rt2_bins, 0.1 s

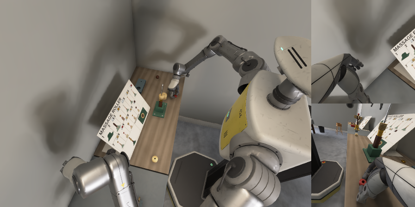R 444 -396 3, -34 12 -93, 34 94 0, 9, tips 17 32 122, 18 68 123, 7 47 79, -11 43 71. L 582 398 340, 0 0 -100, -100 0 0, 104, tips 9 10 133, 25 -112 135, 7 -113 135, -11 -113 131. Base. Camera 302 432 982, 21 -56 -80, -91 -40 4

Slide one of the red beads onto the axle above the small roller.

0 128 128 129 128 128 128 255 128 129 128 128 127 128 128 128 127 128 128 128 128 128 128 128 128 128 0 128 128 128 128 128 128 128 128 128 128 128 128 128 128 128
